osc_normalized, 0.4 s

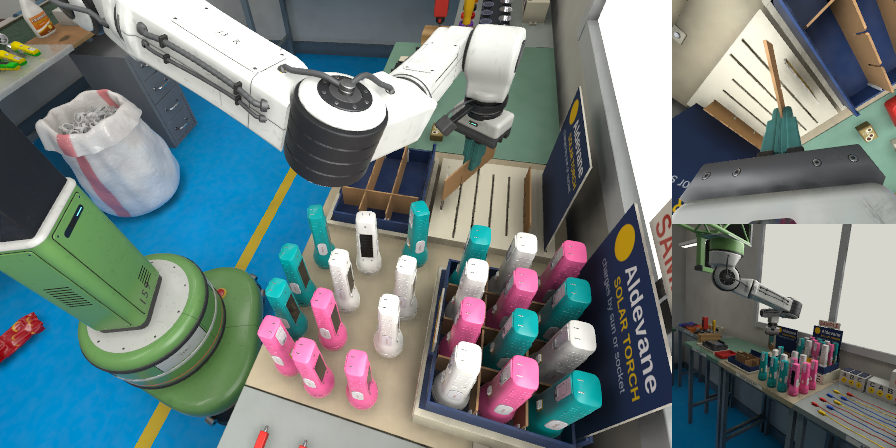R 866 -5 108, 2 1 -100, -61 79 -1, 2. Base. Camera 614 -548 630, -5 63 -78, 99 -6 -11

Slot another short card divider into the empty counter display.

[-0.438, 0.173, 0.005, 0.013, -0.027, -0.788, 0.95, 0.000, 0.000, 0.000]
